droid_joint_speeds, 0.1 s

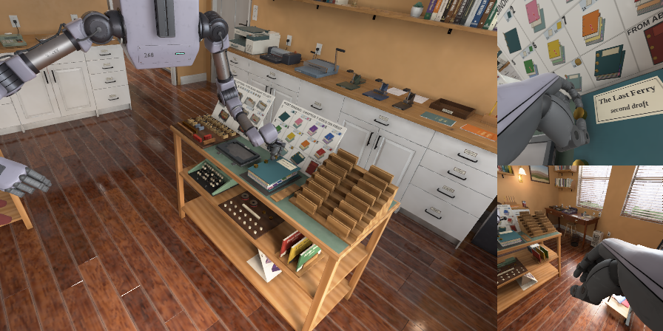R joints 5 65 81 117 -77 -41, 420 -479 307, -19 49 -85, 81 57 15, 14, tips 15 32 125, 22 62 125, 5 61 126, -11 40 66, -27 37 60. L joints -13 18 88 -13 -95 124, 251 491 50, 0 0 -100, 53 -85 0, 8, tips 15 -30 108, 22 -61 109, 5 -44 69, -11 -40 61, -27 -38 55. Torso joints 628. Base. Camera 1257 -332 867, -69 45 -56, 50 86 8

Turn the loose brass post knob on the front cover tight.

[0.00, 0.00, 0.00, 0.00, 0.00, 0.00, 0.85, 0.000, 0.000, 0.000, 0.000, 0.000, 0.000, 0.000, 0.000, 0.000, 0.000, 0.000, 0.000, 0.000, 0.000, 0.000, 0.00, 0.00, 0.00, 0.00, 0.00, 0.00, 1.00, 0.000, 0.000, 0.000, 0.000, 0.000, 0.000, 0.000, 0.000, -0.019, 0.000, -0.010, -0.019, 0.000, -0.010, -0.016, 0.000, 0.000, 0.000, 0.00]
